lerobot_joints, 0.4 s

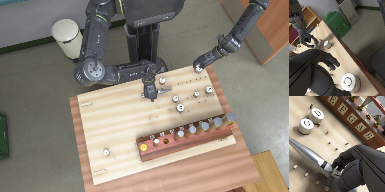R joints 92 26 -131 125 38 -69 121, 385 -80 44, -17 0 -99, 98 -4 -17, 17, tips 12 23 104, 20 52 106, 5 53 105, -8 34 48, -18 33 44. L joints 75 82 -108 130 99 -41 -58, 305 221 80, 0 0 -100, 0 100 0, 56, tips 13 -5 104, 20 -73 106, 5 -73 105, -8 -34 55, -18 -33 49. Torso joints 872. Base. Camera 753 -219 1133, -32 8 -94, 27 96 -1
{"right_j1.pos": 92.2, "right_j2.pos": 26.2, "right_j3.pos": -131.1, "right_j4.pos": 125.5, "right_j5.pos": 37.9, "right_j6.pos": -68.8, "right_j7.pos": 121.1, "right_grip.pos": 22, "right_thumb_x.pos": 12.5, "right_thumb_y.pos": 22.7, "right_thumb_z.pos": 104.3, "right_index_x.pos": 20.3, "right_index_y.pos": 52.5, "right_index_z.pos": 105.6, "right_middle_x.pos": 4.7, "right_middle_y.pos": 53.0, "right_middle_z.pos": 104.9, "right_ring_x.pos": -8.2, "right_ring_y.pos": 34.5, "right_ring_z.pos": 48.4, "right_little_x.pos": -17.9, "right_little_y.pos": 33.1, "right_little_z.pos": 44.0, "left_j1.pos": 74.8, "left_j2.pos": 82.0, "left_j3.pos": -108.1, "left_j4.pos": 129.6, "left_j5.pos": 99.2, "left_j6.pos": -40.5, "left_j7.pos": -57.8, "left_grip.pos": 69, "left_thumb_x.pos": 12.9, "left_thumb_y.pos": -4.9, "left_thumb_z.pos": 104.5, "left_index_x.pos": 20.3, "left_index_y.pos": -73.2, "left_index_z.pos": 105.6, "left_middle_x.pos": 5.3, "left_middle_y.pos": -73.4, "left_middle_z.pos": 105.2, "left_ring_x.pos": -8.3, "left_ring_y.pos": -34.3, "left_ring_z.pos": 54.9, "left_little_x.pos": -18.4, "left_little_y.pos": -33.5, "left_little_z.pos": 49.4, "t1.pos": 872.0, "forward.pos": 0.0, "left.pos": 0.0, "turn_left.pos": 0.0}

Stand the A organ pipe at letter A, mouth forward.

{"right_j1.pos": 100.1, "right_j2.pos": 22.9, "right_j3.pos": -132.2, "right_j4.pos": 129.7, "right_j5.pos": 37.0, "right_j6.pos": -74.5, "right_j7.pos": 116.0, "right_grip.pos": 3, "right_thumb_x.pos": 14.6, "right_thumb_y.pos": 40.7, "right_thumb_z.pos": 98.8, "right_index_x.pos": 18.7, "right_index_y.pos": 42.0, "right_index_z.pos": 101.8, "right_middle_x.pos": 4.4, "right_middle_y.pos": 45.2, "right_middle_z.pos": 102.0, "right_ring_x.pos": -8.3, "right_ring_y.pos": 34.5, "right_ring_z.pos": 48.3, "right_little_x.pos": -17.7, "right_little_y.pos": 33.6, "right_little_z.pos": 43.7, "left_j1.pos": 74.7, "left_j2.pos": 81.9, "left_j3.pos": -108.2, "left_j4.pos": 129.4, "left_j5.pos": 99.2, "left_j6.pos": -40.4, "left_j7.pos": -57.9, "left_grip.pos": 69, "left_thumb_x.pos": 13.0, "left_thumb_y.pos": -4.8, "left_thumb_z.pos": 104.5, "left_index_x.pos": 20.3, "left_index_y.pos": -73.4, "left_index_z.pos": 105.6, "left_middle_x.pos": 5.2, "left_middle_y.pos": -73.0, "left_middle_z.pos": 105.2, "left_ring_x.pos": -8.3, "left_ring_y.pos": -34.5, "left_ring_z.pos": 55.0, "left_little_x.pos": -18.2, "left_little_y.pos": -33.5, "left_little_z.pos": 49.4, "t1.pos": 873.1, "forward.pos": -0.1, "left.pos": 0.1, "turn_left.pos": 0.0}
